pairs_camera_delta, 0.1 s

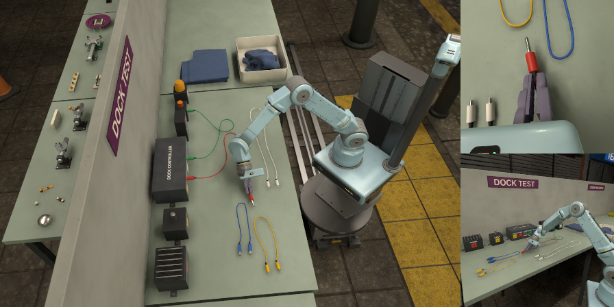R 77 157 1505, 18 98 -1, -98 18 -1, 5. Base. Camera 1297, -5 -63 -77

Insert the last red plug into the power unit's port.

position x=-5 y=-8 z=-24 rotation rx=+4.4 ry=+9.9 rz=+4.1 grip=-5 | base forward=+0 left=+0 turn_left=+0.0
